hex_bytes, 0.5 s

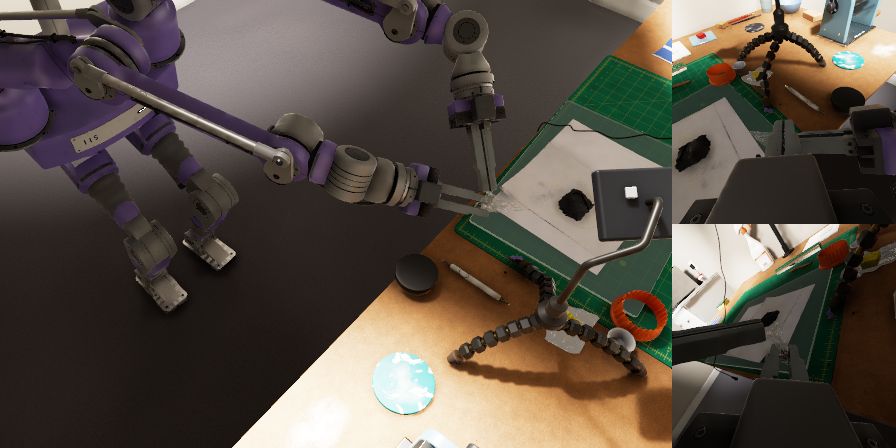R 244 722 561, 94 34 -1, -24 64 -73, 10. L 241 670 565, 15 58 -80, -98 0 -19, 1. Camera 762, 0 81 59, 100 0 0

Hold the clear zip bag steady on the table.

7DB82A7FA8888B14F1E5F78B7DF8457DB8227A1FFF
